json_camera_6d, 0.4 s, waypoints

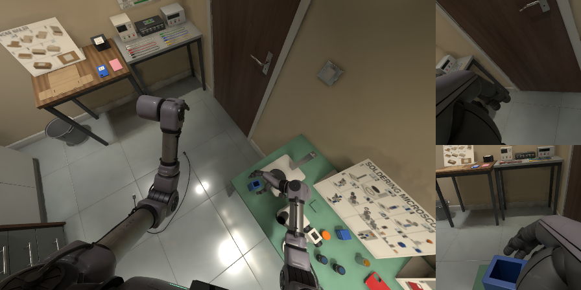R 199 212 806, -61 51 61, -33 -86 39, 75, tips 15 3 125, 25 91 126, 5 93 126, -15 90 122, -37 90 109. L -164 -121 682, 0 41 91, -23 89 -40, 96, tips 15 12 123, 26 -105 124, 5 -106 125, -16 -106 122, -40 -102 103. Base. Head 13 65. Camera 922, 0 -42 -91
{"right": {"position": [0.199, 0.212, 0.806], "rotation": [-0.724, -0.040, -0.689, -0.327, -0.859, 0.393], "gripper": 0.075, "thumb": [0.015, 0.003, 0.125], "index": [0.025, 0.091, 0.126], "middle": [0.005, 0.093, 0.126], "ring": [-0.015, 0.090, 0.122], "little": [-0.037, 0.090, 0.109]}, "left": {"position": [-0.164, -0.121, 0.682], "rotation": [0.974, 0.205, -0.094, -0.226, 0.887, -0.404], "gripper": 0.096, "thumb": [0.015, 0.012, 0.123], "index": [0.026, -0.105, 0.124], "middle": [0.005, -0.106, 0.125], "ring": [-0.016, -0.106, 0.122], "little": [-0.040, -0.102, 0.103]}, "base": [0.000, 0.000, 0.000], "head": [0.227, 1.142]}

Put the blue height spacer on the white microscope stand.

{"right": {"position": [0.200, 0.212, 0.806], "rotation": [-0.724, -0.039, -0.688, -0.327, -0.859, 0.393], "gripper": 0.068, "thumb": [0.015, 0.006, 0.124], "index": [0.025, 0.090, 0.126], "middle": [0.005, 0.090, 0.125], "ring": [-0.015, 0.086, 0.122], "little": [-0.037, 0.087, 0.109]}, "left": {"position": [-0.163, -0.121, 0.682], "rotation": [0.974, 0.205, -0.094, -0.226, 0.887, -0.404], "gripper": 0.096, "thumb": [0.015, 0.012, 0.123], "index": [0.026, -0.105, 0.124], "middle": [0.005, -0.106, 0.125], "ring": [-0.016, -0.106, 0.122], "little": [-0.040, -0.102, 0.103]}, "base": [0.000, 0.000, 0.000], "head": [0.227, 1.142]}
